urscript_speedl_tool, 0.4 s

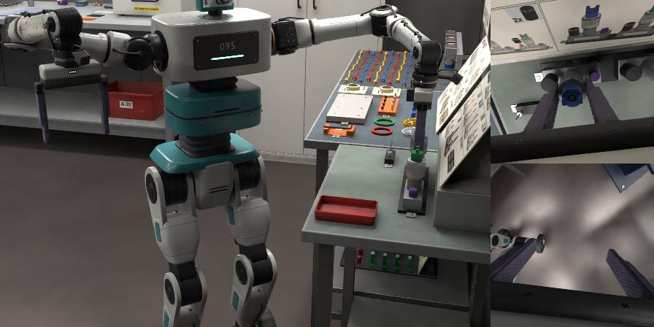R -401 525 1524, 0 100 0, -89 0 -45, 128. L 485 661 1814, 0 100 0, -26 0 -97, 45. Base. Camera 771, 0 37 93, 100 1 0

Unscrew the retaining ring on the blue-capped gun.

speedl(in_tool([0.000, 0.000, 0.000, 0.00, 0.00, 0.00]), a=5) # right
rq_move(0) # right
speedl(in_tool([0.000, 0.000, -0.001, 0.00, -0.02, -2.08]), a=5) # left
rq_move(184) # left
set_base([0.000, 0.000, 0.000])
